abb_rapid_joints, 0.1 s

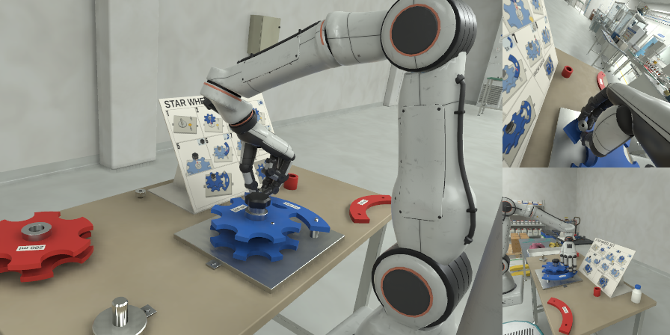R joints -3 6 110 -65 95 91, 510 -112 72, 1 -1 -100, -26 -97 0, 12, tips 11 46 174, 35 83 178, 9 75 174, -14 61 79, -31 59 72. Torso joints 384. Base. Camera -102 565 447, 66 -68 -33, -69 -71 10
MoveAbsJ [-3.0,5.8,109.6,-64.8,95.4,90.7], vmax, fine, tool0;
g_MoveTo 11.5;
Set_thumb [11.3,46.5,174.0];
Set_index [34.6,83.2,178.1];
Set_middle [8.6,75.4,174.0];
Set_ring [-13.9,61.0,79.2];
Set_little [-30.8,59.0,72.0];
Set_torso [384.5];
Set_base [0.0,0.0,0.0];

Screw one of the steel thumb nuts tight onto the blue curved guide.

MoveAbsJ [-2.9,6.2,109.2,-64.6,95.4,91.0], vmax, fine, tool0;
g_MoveTo 0.6;
Set_thumb [24.3,70.5,167.1];
Set_index [30.6,64.2,172.1];
Set_middle [7.6,67.4,171.0];
Set_ring [-14.1,61.4,78.8];
Set_little [-30.2,59.0,72.0];
Set_base [0.0,0.1,0.0];
